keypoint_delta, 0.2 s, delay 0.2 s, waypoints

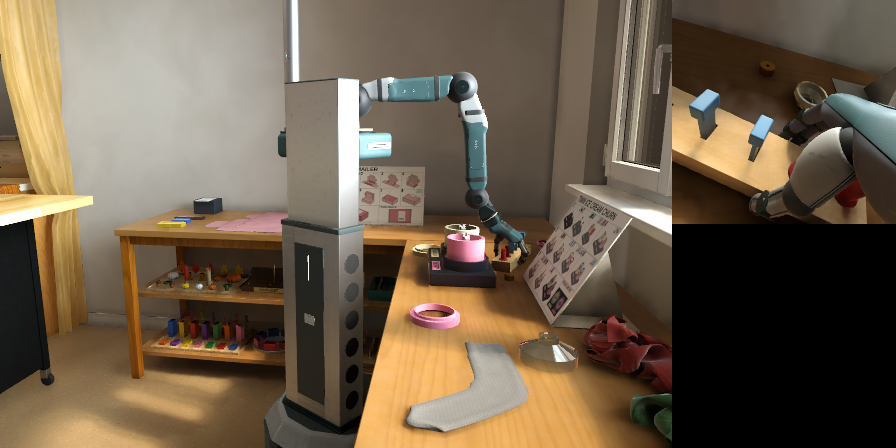R 582 445 1716, 11 94 32, 81 10 -58, 62, tips 15 7 124, 21 83 126, 5 84 125. Base. Camera 1224, 0 19 98, 100 1 0

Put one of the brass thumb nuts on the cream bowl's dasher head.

R500498500481498513519502487t500490500i500515500m500513500 B501500500
